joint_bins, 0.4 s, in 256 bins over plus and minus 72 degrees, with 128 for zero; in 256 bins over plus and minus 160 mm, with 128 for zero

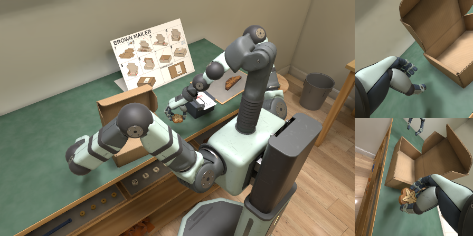R joints 140 23 74 131 48 -3 -20, 363 20 910, -1 0 -100, 70 71 -1, 43, tips 12 7 105, 18 62 105, 3 64 106, -11 56 102. L joints 159 21 -49 110 -57 -19 -37, 451 374 911, 12 -26 -96, -93 31 -20, 40, tips 12 -13 104, 17 -66 105, 3 -65 105, -10 -65 103. Torso joints 565. Base. Camera -259 632 1753, 51 -51 -70, -70 -72 1

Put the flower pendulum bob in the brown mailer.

112 105 128 96 113 122 93 88 128 132 126 128 126 127 129 127 127 128 128 128 128 128 128 128 128 128 128 125 128 128 128 128 128 128 128 128 128 128 128 128 127 128 128 128
